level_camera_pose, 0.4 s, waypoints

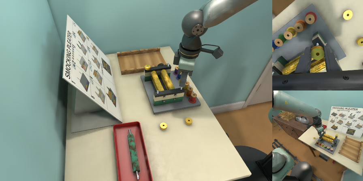R 170 485 534, 1 100 0, -30 0 -96, 24. Camera 612, -1 71 71, 100 1 0
R543621383501600500470500404024

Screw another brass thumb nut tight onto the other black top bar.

R543626383500600500470500405000
